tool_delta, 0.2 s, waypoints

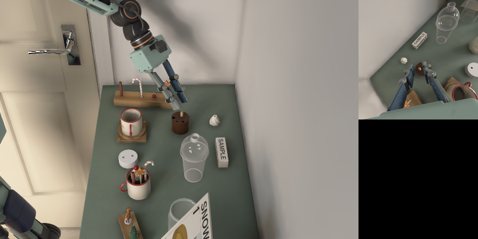R 4 878 999, 51 79 -34, -57 1 -82, 26. Camera 1842, 1 69 72, 100 -1 0

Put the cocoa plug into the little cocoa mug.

R499500502503506495500
